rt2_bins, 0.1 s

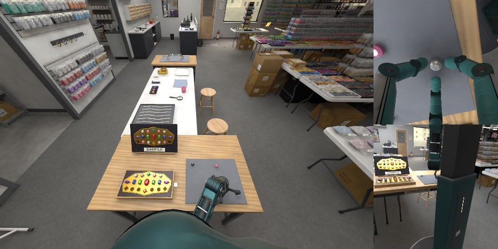R 270 -267 28, 0 0 -100, -33 94 0, 32, tips 0 -23 153, 22 13 153, -21 12 153. Base. Head -19 45. Camera 107 -27 833, 67 -23 -71, -33 -94 0

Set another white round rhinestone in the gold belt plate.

0 128 128 126 128 128 128 232 128 128 128 128 128 128 128 128 128 128 128 128 128 128
